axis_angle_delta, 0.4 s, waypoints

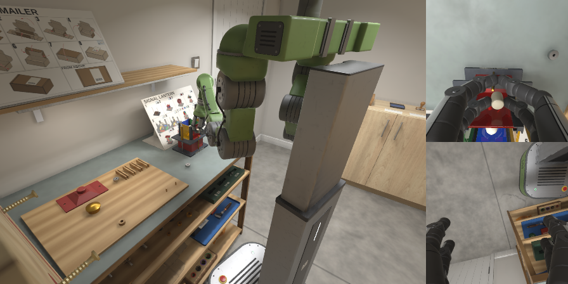R 164 -464 89, 0 0 -100, 0 100 0, 126, tips 18 -74 147, 18 74 147, -18 74 147, -18 -74 147. L 496 11 137, 8 3 -100, -26 97 1, 0, tips 18 7 146, 18 -5 146, -18 -14 146, -18 17 147. Base. Camera -328 650 635, 66 -58 -48, -65 -76 3

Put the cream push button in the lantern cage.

right position: 0.0 0.0 0.0; rotation: -0.06 -1.00 -0.01 0.4; index: 0.0 0.0 0.0; middle: 0.0 0.0 0.0
left position: 0.4 -0.7 -0.9; rotation: -0.57 -0.82 0.04 0.6; gripper: 0.1; thumb: 0.0 -0.2 -0.1; index: 0.0 0.3 -0.1; middle: 0.0 0.4 -0.1; ring: 0.0 -0.4 -0.1
base: 0.0 0.0 0.0
